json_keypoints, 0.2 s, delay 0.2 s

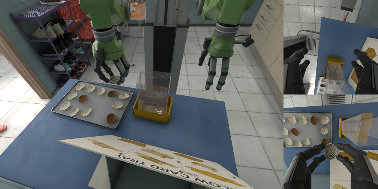R 459 -108 226, 1 -1 -100, 2 100 -1, 28, tips 19 -21 146, 18 23 146, -18 23 147, -18 -23 146. L 356 227 216, 0 0 -100, 99 15 0, 120, tips 19 68 146, 18 -68 147, -18 -68 147, -18 68 146. Base. Camera 814 107 555, -65 -21 -73, -26 97 -5
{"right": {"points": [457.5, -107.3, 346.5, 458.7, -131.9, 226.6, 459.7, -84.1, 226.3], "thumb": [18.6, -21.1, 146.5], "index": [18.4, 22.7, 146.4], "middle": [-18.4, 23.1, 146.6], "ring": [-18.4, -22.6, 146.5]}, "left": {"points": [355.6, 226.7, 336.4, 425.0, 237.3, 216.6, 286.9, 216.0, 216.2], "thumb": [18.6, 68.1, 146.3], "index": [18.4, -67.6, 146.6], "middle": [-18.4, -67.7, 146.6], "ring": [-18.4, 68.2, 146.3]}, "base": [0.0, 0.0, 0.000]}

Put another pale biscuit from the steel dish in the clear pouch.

{"right": {"points": [425.8, -18.5, 364.6, 425.9, -35.5, 244.6, 426.5, -2.2, 244.6], "thumb": [18.5, -19.4, 146.6], "index": [18.4, 19.4, 146.4], "middle": [-18.4, 19.5, 145.8], "ring": [-18.4, -19.0, 145.8]}, "left": {"points": [355.2, 226.9, 336.5, 425.1, 237.5, 216.9, 286.5, 216.0, 216.2], "thumb": [18.7, 68.1, 146.3], "index": [18.4, -67.2, 147.0], "middle": [-18.4, -68.4, 146.4], "ring": [-18.4, 67.6, 146.1]}, "base": [0.0, -0.2, 0.000]}
